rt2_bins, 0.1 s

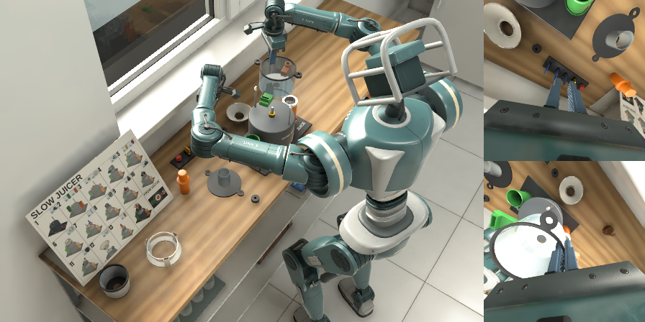R 551 17 1103, 1 -1 -100, 96 -26 1, 4. L 550 277 961, 8 6 -100, -63 78 -1, 15. Base. Camera -565 865 2271, 53 -34 -78, -55 -84 0

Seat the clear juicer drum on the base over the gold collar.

0 124 131 127 128 128 120 255 134 146 113 130 126 108 219 128 128 128
